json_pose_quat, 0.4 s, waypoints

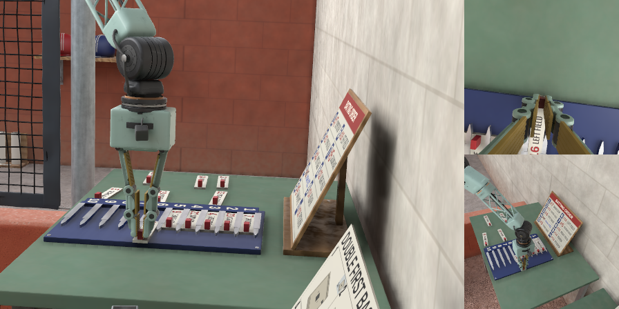R 733 -586 49, 0 -2 -100, -100 0 0, 11. Camera 1005 -2039 489, -6 98 -19, 100 7 4
{"arm": {"position": [0.733, -0.586, 0.049], "rotation": [0.007, 0.706, -0.708, 0.005], "gripper": 0.011}}

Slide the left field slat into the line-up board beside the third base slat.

{"arm": {"position": [0.738, -0.525, 0.049], "rotation": [0.010, 0.706, -0.708, 0.003], "gripper": 0.001}}
